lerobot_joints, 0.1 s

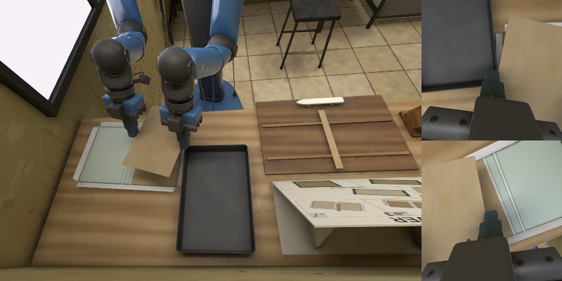R joints -29 28 94 -11 -105 25, 588 16 114, 34 -1 -94, -1 -100 1, 0. L joints -4 21 107 -2 -108 3, 590 182 115, 34 1 -94, 0 -100 -1, 0. Torso joints 624. Base. Camera 813 372 620, -44 -21 -88, -28 95 -9
{"right_j1.pos": -28.7, "right_j2.pos": 28.4, "right_j3.pos": 93.7, "right_j4.pos": -10.6, "right_j5.pos": -104.7, "right_j6.pos": 24.9, "right_grip.pos": 0, "left_j1.pos": -4.3, "left_j2.pos": 20.5, "left_j3.pos": 106.9, "left_j4.pos": -2.0, "left_j5.pos": -107.9, "left_j6.pos": 3.1, "left_grip.pos": 0, "t1.pos": 624.1, "forward.pos": 0.0, "left.pos": 0.0, "turn_left.pos": 0.0}

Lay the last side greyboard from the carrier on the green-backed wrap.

{"right_j1.pos": -29.2, "right_j2.pos": 28.7, "right_j3.pos": 93.3, "right_j4.pos": -10.3, "right_j5.pos": -104.4, "right_j6.pos": 25.3, "right_grip.pos": 0, "left_j1.pos": -3.9, "left_j2.pos": 20.5, "left_j3.pos": 106.8, "left_j4.pos": -0.9, "left_j5.pos": -107.7, "left_j6.pos": 3.1, "left_grip.pos": 0, "t1.pos": 624.1, "forward.pos": -1.7, "left.pos": -5.6, "turn_left.pos": -1.1}
